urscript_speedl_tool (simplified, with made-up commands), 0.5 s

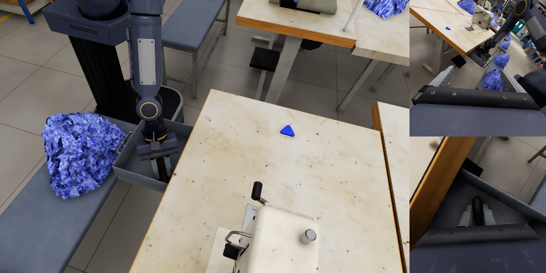R -93 669 359, 12 91 -40, -96 0 -29, 24. L 7 369 988, -3 32 -95, -90 -42 -11, 110. Camera 1342, 4 80 60, 100 -5 0

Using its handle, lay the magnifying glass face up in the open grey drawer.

right: speedl(in_tool([-0.003, 0.000, 0.008, 0.00, 0.00, 0.00]), a=5)
right: rq_move(255)
left: speedl(in_tool([0.000, 0.000, 0.000, 0.00, 0.00, 0.00]), a=5)
left: rq_move(0)
